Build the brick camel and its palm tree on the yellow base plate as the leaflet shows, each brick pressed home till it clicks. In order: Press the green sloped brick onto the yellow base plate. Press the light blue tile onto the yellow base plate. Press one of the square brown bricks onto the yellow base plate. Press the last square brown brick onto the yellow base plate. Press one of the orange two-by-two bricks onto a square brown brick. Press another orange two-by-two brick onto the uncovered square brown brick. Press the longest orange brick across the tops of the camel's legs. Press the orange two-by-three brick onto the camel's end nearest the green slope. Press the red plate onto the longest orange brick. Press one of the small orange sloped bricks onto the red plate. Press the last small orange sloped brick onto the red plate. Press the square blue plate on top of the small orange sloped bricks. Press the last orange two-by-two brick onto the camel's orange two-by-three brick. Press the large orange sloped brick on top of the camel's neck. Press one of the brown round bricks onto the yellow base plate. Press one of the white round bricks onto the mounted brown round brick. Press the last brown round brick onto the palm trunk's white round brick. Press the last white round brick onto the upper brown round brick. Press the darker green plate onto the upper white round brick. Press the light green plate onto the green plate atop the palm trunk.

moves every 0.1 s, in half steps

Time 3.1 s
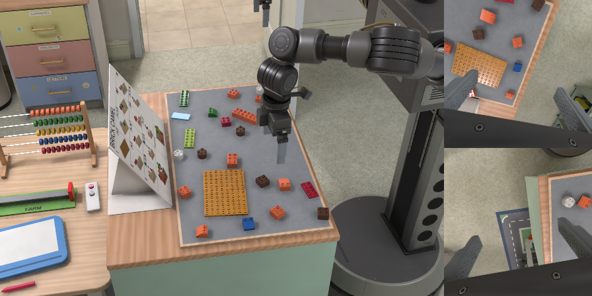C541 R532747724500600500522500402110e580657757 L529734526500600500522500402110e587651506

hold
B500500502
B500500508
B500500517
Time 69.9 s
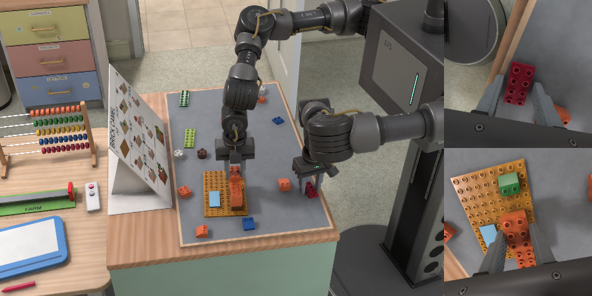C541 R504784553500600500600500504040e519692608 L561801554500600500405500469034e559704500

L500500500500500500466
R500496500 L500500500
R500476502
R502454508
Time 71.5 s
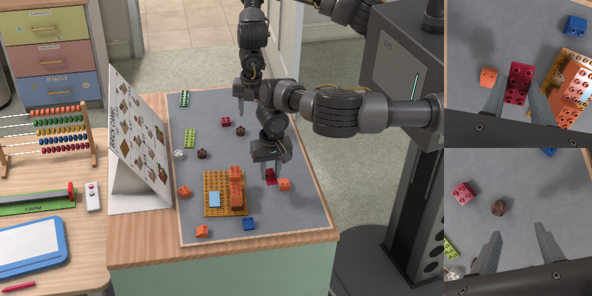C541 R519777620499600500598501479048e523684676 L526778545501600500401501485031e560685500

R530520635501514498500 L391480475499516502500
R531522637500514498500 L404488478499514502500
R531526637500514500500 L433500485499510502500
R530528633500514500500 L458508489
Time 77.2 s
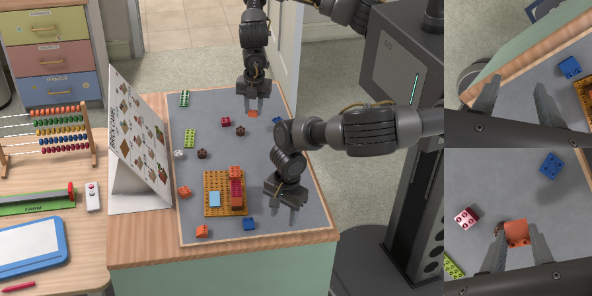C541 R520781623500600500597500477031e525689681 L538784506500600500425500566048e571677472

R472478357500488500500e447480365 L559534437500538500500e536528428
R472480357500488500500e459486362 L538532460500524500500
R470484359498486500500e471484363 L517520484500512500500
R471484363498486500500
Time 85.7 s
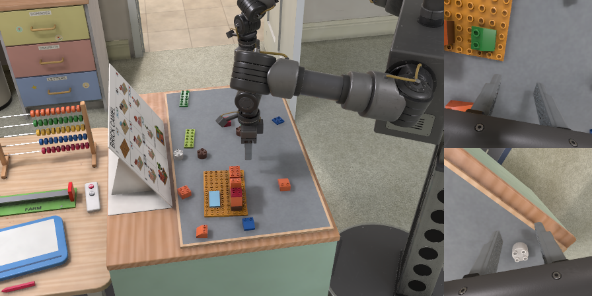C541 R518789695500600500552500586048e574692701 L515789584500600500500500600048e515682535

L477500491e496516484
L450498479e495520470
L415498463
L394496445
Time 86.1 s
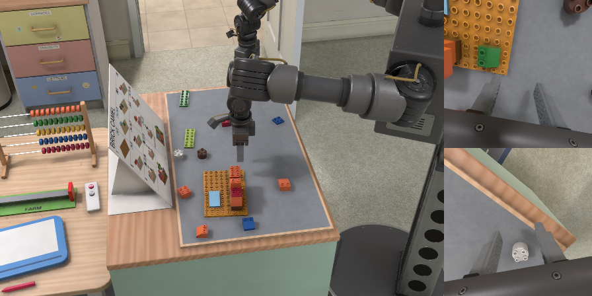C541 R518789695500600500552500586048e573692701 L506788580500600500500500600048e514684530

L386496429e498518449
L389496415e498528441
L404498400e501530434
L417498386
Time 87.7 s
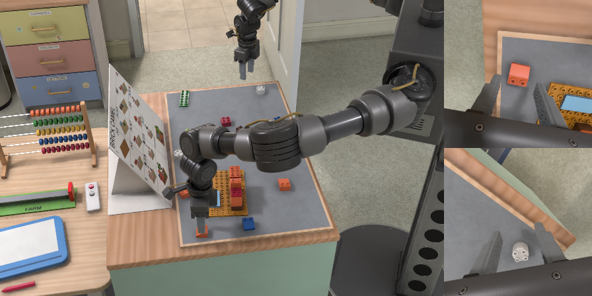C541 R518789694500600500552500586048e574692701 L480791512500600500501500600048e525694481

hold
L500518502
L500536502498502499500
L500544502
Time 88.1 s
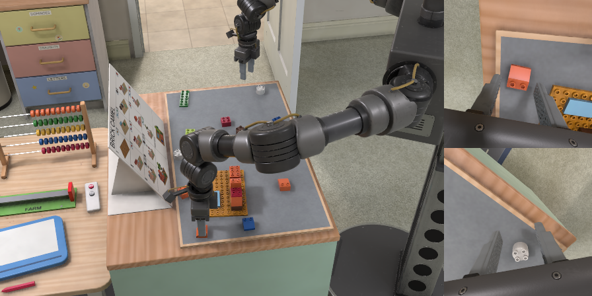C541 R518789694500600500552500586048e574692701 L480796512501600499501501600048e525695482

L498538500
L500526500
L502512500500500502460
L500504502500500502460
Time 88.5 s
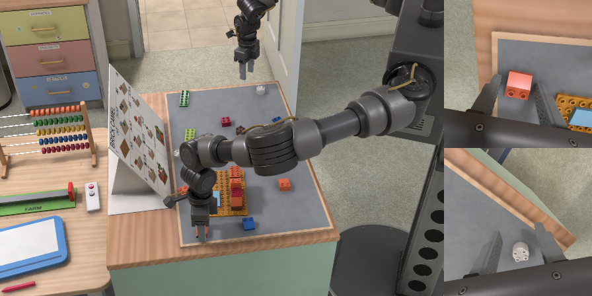C541 R518789694500600500552500586048e574692701 L480800512500600499501501600048e524699484

L500500500500500500460
hold
L500500500500500500466
hold
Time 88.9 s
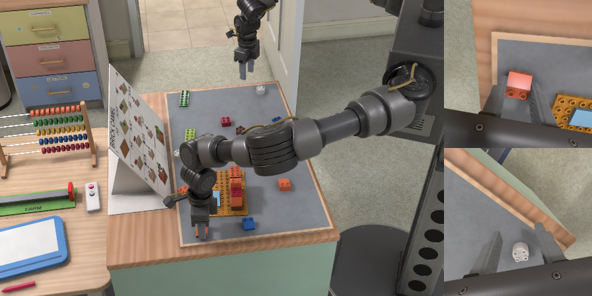C541 R518789694500600500552500586048e574692701 L480800513500600499501501600031e524699484

L502496500500498500500
L502478501500496500500
L505458505500490500500
L519442520500464500500
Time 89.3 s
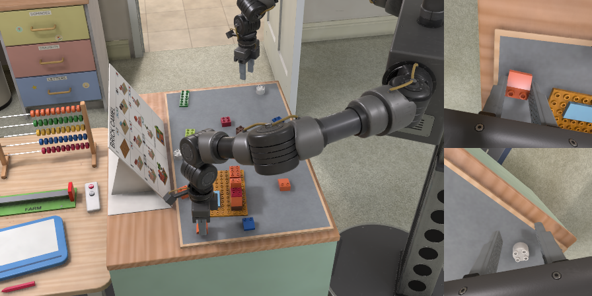C541 R518789694500600500552500586048e574692701 L481795513500600499496501600031e524697483

L537436534500434500500
L548438544500414500500
L550444548500408500500e506478492
L551452549500406498500e502474500
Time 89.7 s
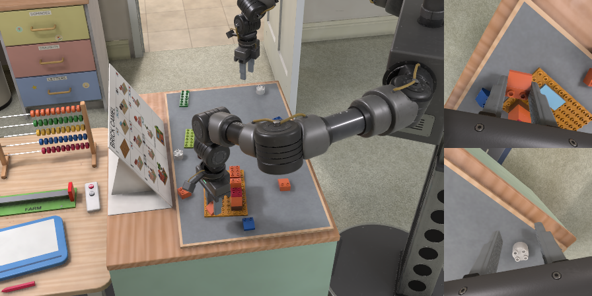C541 R518789694500600500552500586048e574692701 L490783522500600500443500582031e527693479

L551454549501404498500e500464508
L551458549501404498500e498466511
L549462548500406500500e496464517
L546470545500416500500e495474515
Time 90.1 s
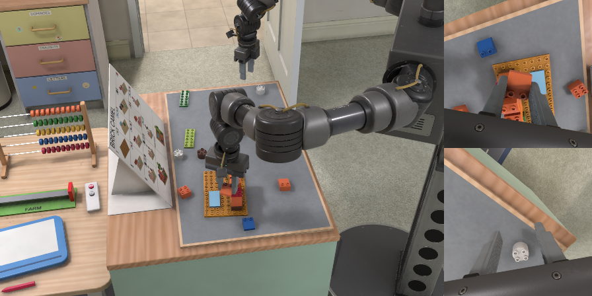C541 R518789694500600500552500586048e573692701 L499775531500600500405500531031e526686481

L538480538500428500500e495486514
L527492526501446498500e496496509
L516502517501466498500
L510506508500482498500
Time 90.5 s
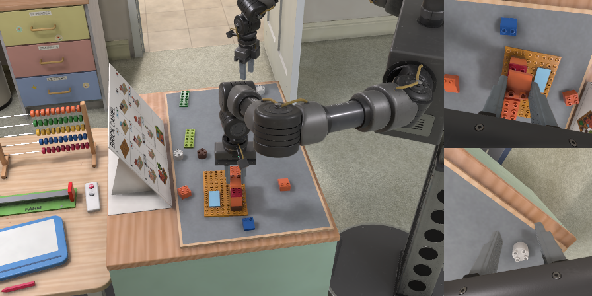C541 R518789694500600500552500586048e574692701 L504774536500600500400500499031e526684483

L507504504500490500500
hold
hold
hold
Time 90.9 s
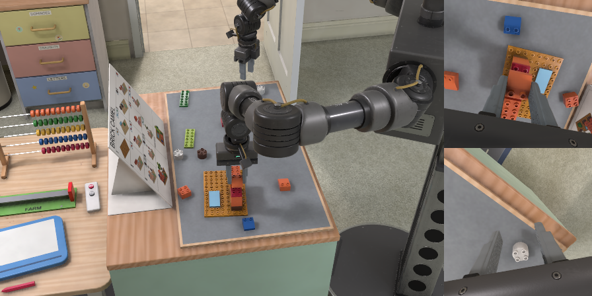C541 R518789694500600500552500586048e574692701 L505774537500600500400500496031e525684484

L498522500
L496540501
L498540500
L498524500
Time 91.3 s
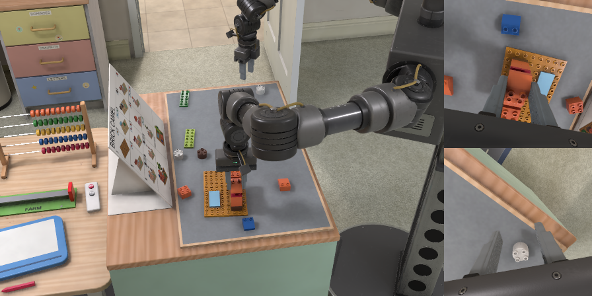C541 R518789694500600500552500586048e574692701 L504781537501600500400501496031e524688485

L500512502
L502510501
L502510500
L500510500
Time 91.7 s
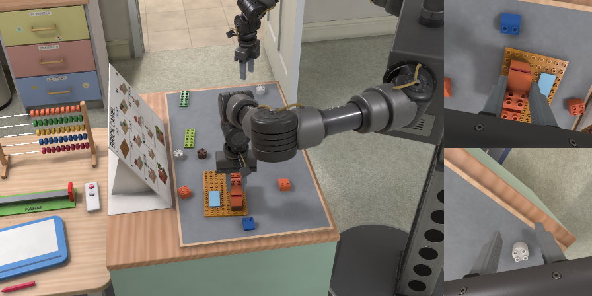C541 R518789694500600500552500586048e574692701 L505782537500600500400500496031e524689485

L500510500
L500510500
hold
L500508498
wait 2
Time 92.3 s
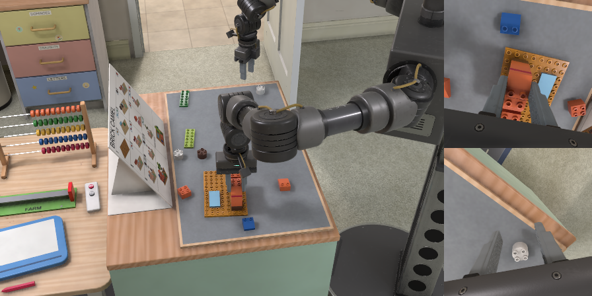C541 R518789694500600500552500586048e574692701 L505783537500600500400500496031e524689485

L500506500
L500502500
L500500500
L500500500500500500511
hold
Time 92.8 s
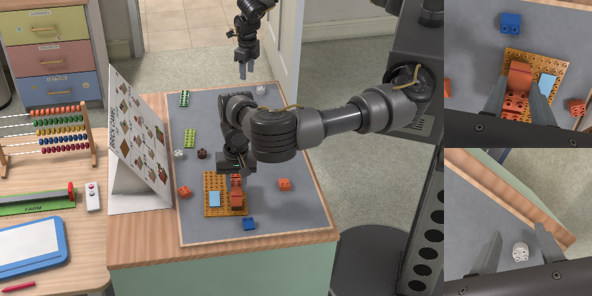C541 R518789694500600500552500586048e574692701 L505783537500600500400500496031e524689485

hold
hold
L500494500
L500472500
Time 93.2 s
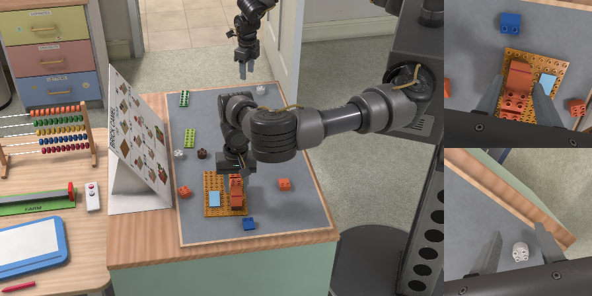C541 R518789694500600500552500586048e574692701 L504783537500600500400500496042e524689485

L503450505
L515440537500496500500e496450526
L528448574500490500506e482442564
L541470610498484500500e469454594
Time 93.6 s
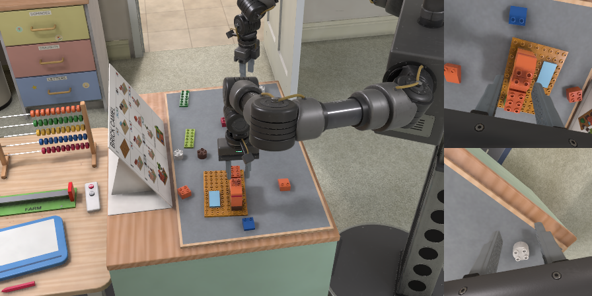C541 R518788694500600500552500586048e573692701 L507773543500600501400500493042e523681489

L550492630500482500500
L553508637500482500500
L551512636500480500500
L553516635500480498500e478512641
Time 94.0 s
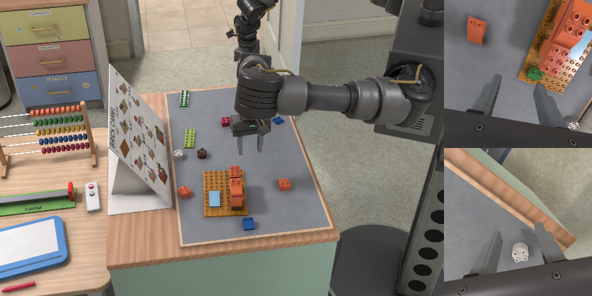C541 R518789695500600500552500586048e574692701 L517773569500600500402500481048e516680514

L553518637502480500500e491510642
L554520639502480500500
L553520637502482500500
L553522635500482500500
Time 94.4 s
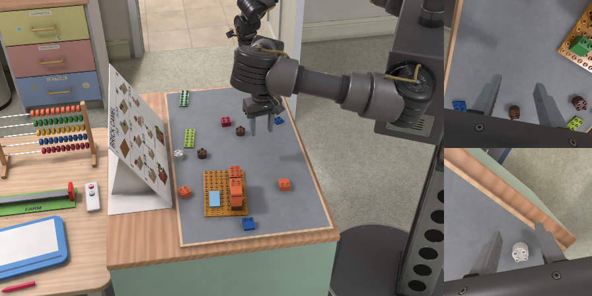C541 R518789695500600500552500586048e574692701 L527776597500600500405500467048e516683542

L553526633500482500500
L553530633502480500500e540530634
L550534632502480500500
L546540623502482501500
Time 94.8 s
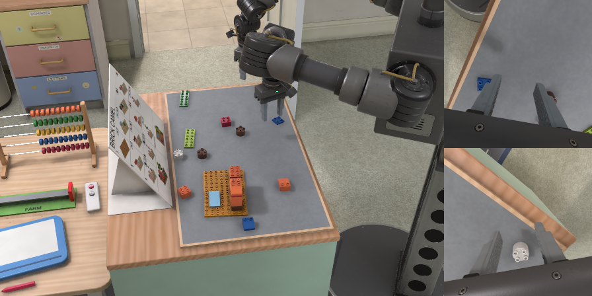C541 R518789694500600500552500586048e573692701 L537782623501600500411501455048e523689569

L540542606500486502500
L528540574500490502500
L514536542
L504524518502498500500
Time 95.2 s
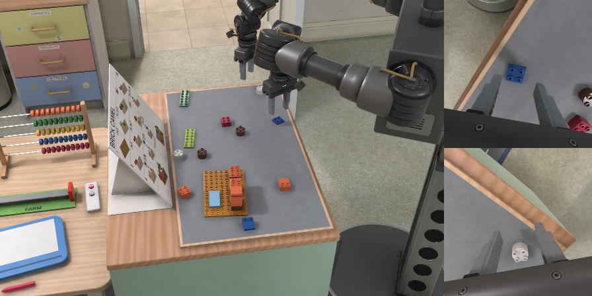C541 R518789695500600500552500586048e573692701 L544790639500600499414500449048e532697585

hold
hold
hold
hold
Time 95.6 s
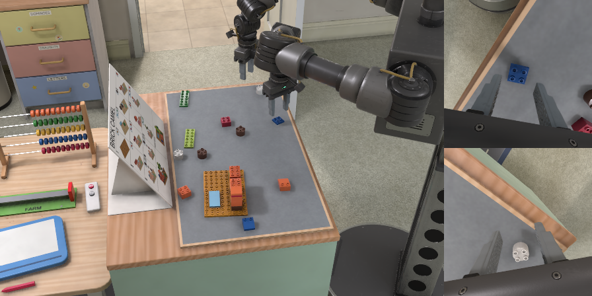C541 R518789694500600500552500586048e573692701 L544791640501600500414501448048e532698585

L500520500500500502500
L500538498
L501548498
L500542500e506524507
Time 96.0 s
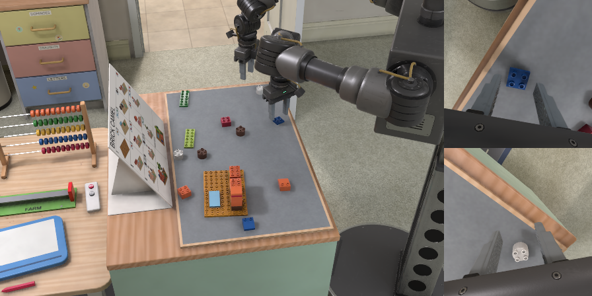C541 R518789694500600500552500586048e573692701 L544797640500600500414500448048e533702586

L500530500
L500512500500500500460
L500504500500500500460
L500500500500500500460
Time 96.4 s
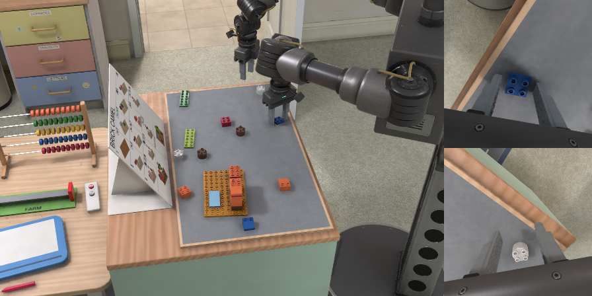C541 R518789694500600500552500586048e573692701 L544801640500600500414500449040e533704586

L500500500500500500460
hold
hold
L501496498
L499478494
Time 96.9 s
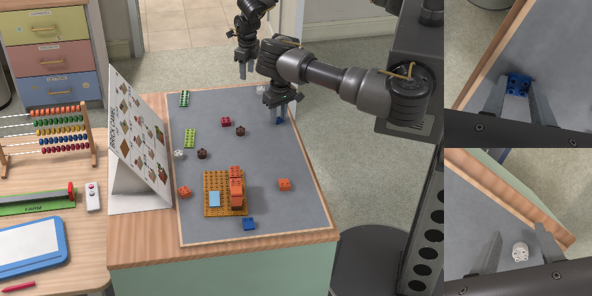C541 R518789694500600500552500586048e573692701 L544801640500600500414500449031e533704586

L494460483500502500500
L479450447500508500500
L464452412500514500500
L455456388500516500500e437454392
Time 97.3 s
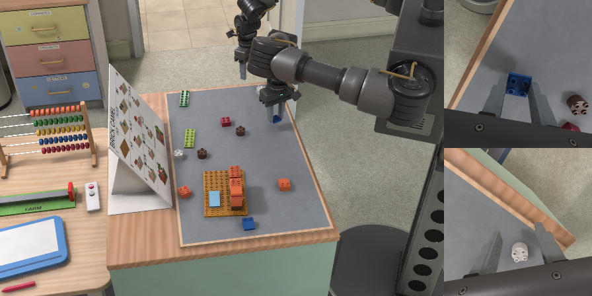C541 R518789695500600500552500586048e573692701 L539792628499600500411500454031e527698577

L452462378500518498500e446452387
L452464376500518498500
L449466374498518499500
L450468376498518500500
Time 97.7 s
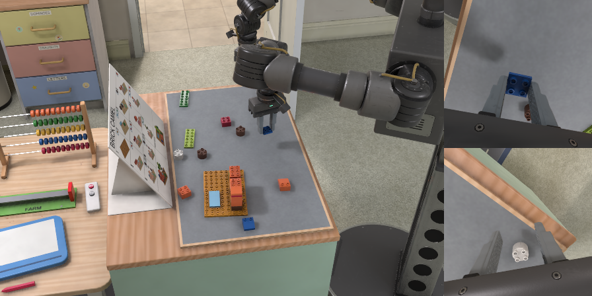C541 R518789695500600500552500586048e574692701 L529785604500600500406500465031e517689553

L451470374498518500500
L451470374500518500500e490464371
L451472374500518500500
L452474376500518500500
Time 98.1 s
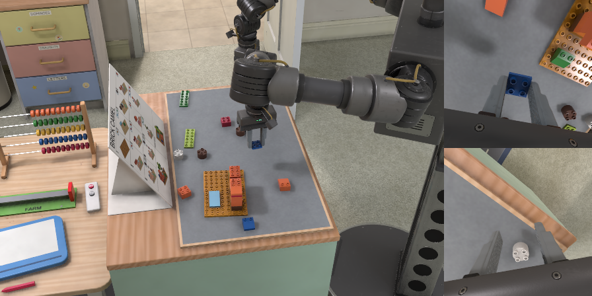C541 R518789694500600500552500586048e574692701 L520779579500600501403500477031e514683528

L452476376498518500500
L449476374498518500500
L450480376498518499500e528484386
L454484386500516500500e533488396
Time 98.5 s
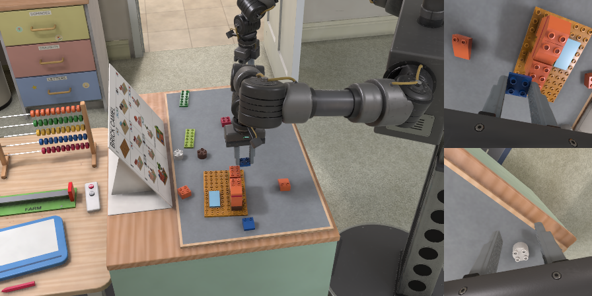C541 R518789694500600500552500586048e574692701 L510775554500600500401500489031e518680503

L462490400500514500500e531494414
L473498428500512500500
L481504457
L491504478498504500500
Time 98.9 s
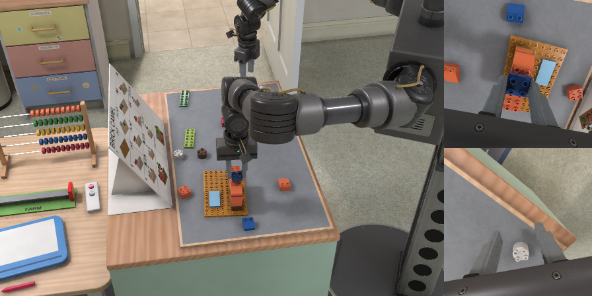C541 R518789694500600500552500586048e573692701 L505774541500600501400500496031e523680489

L495504489
hold
hold
hold
L500500500
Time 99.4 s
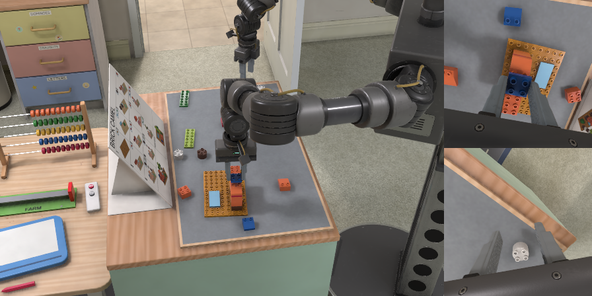C541 R518789694500600500552500586048e573692701 L504775540500600500400500497031e524680488

hold
L500504500
L500514500
L500520500
L500518500
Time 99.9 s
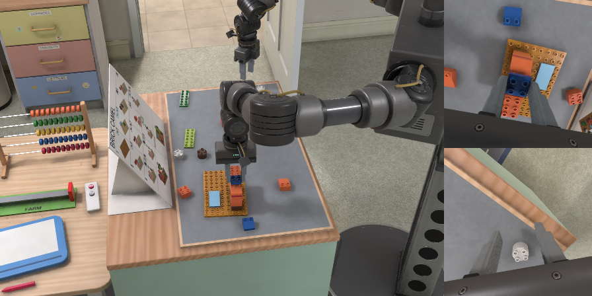C541 R518789694500600500552500586048e573692701 L504777540500600500400500497031e523682489

L500514502
L500510502
L500510500
L500514500
